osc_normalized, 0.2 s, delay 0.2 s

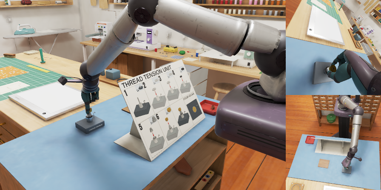R 726 120 89, -1 2 -100, 86 -52 -2, 10, tips 19 29 124, 16 63 125, 7 44 64, -10 41 58, -21 40 52. Base. Camera -51 661 546, 60 -70 -39, -76 -65 -1

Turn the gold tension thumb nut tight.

[-0.001, 0.003, -0.006, -0.007, 0.006, -0.367, 1.00, 0.009, -0.044, 0.015, -0.005, 0.042, 0.016, 0.000, 0.006, -0.004, 0.000, 0.000, 0.000, 0.000, 0.000, 0.000, 0.000, 0.000, -0.001]
